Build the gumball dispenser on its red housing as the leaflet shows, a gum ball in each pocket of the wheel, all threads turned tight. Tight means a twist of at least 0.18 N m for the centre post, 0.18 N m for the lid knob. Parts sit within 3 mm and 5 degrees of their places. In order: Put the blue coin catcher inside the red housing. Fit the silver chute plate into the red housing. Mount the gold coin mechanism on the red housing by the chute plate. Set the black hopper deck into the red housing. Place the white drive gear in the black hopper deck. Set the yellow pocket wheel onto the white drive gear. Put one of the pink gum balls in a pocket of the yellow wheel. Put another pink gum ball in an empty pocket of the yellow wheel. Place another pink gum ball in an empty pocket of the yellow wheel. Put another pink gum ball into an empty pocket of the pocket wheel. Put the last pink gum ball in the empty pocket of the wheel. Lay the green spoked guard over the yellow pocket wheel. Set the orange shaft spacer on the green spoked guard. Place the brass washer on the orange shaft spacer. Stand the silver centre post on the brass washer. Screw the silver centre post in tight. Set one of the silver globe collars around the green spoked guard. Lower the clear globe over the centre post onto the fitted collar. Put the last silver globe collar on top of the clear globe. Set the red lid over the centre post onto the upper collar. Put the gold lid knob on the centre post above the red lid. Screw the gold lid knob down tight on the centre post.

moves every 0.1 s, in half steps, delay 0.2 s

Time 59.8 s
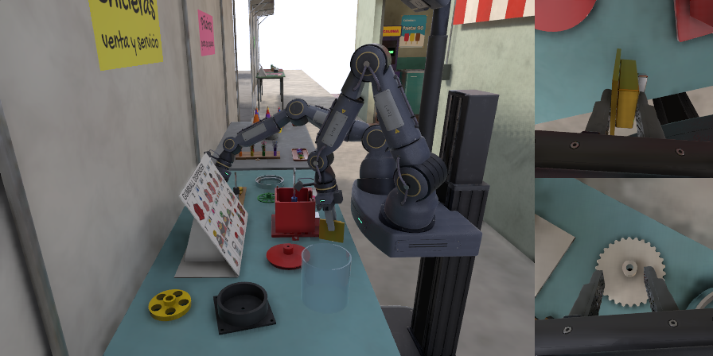C520 R432649609454583468443500582044e530566628 L551638517518598491544500590025e571511504

L532456541500538500500e551482495
L527460545500538500500
L523462547500538500500
L517462547500536500500
L510464547501536498500
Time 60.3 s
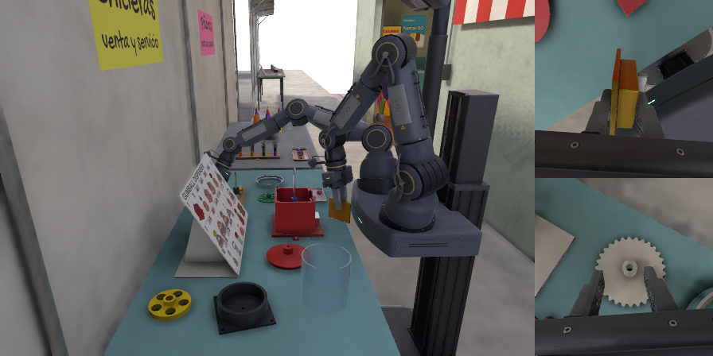C520 R432649609454583468443500582044e530567628 L559626529514598485572500569025e583507503

L502466551501538498500
L494468552500538500500
L482470551500536500500
L471472553502536501500
L460476550502538501500
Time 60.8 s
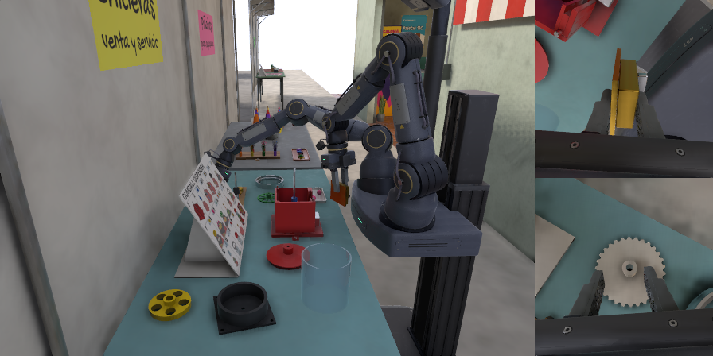C520 R432649609454583468443500582044e530566628 L558617542509598481591500541025e585507505

L453482547500538500500
L443488543500536500500
L439496539500532500500
L447506528502526501500
L459516519502520501500
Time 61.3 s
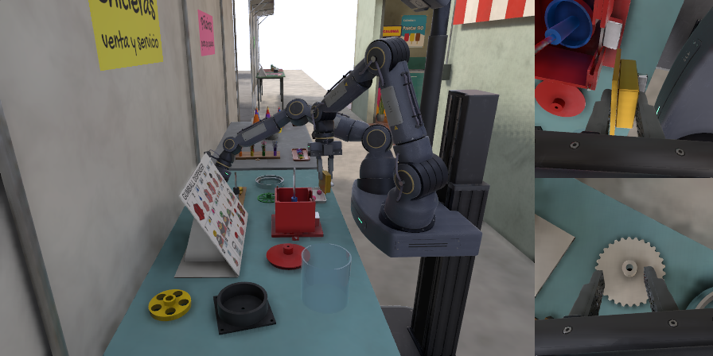C520 R432649609454583468443500582044e530566628 L545612555502598479600499509025e578511512

L477522508502512501500
L492524501
L501516498
hold
hold
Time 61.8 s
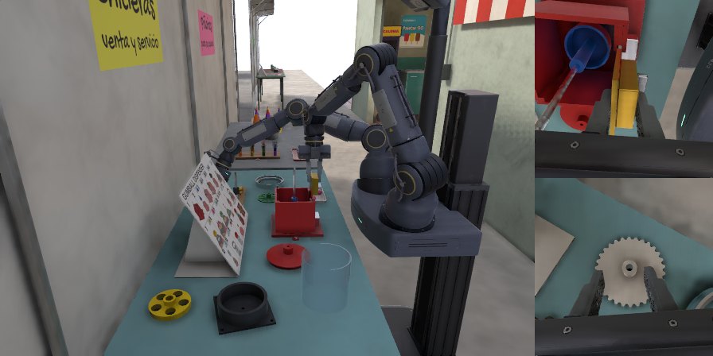C520 R432649609454583468443500582044e530566628 L539617557500598480600500499025e573513516

hold
L501504498
L501506498
L501508498
L501508498
L503506500
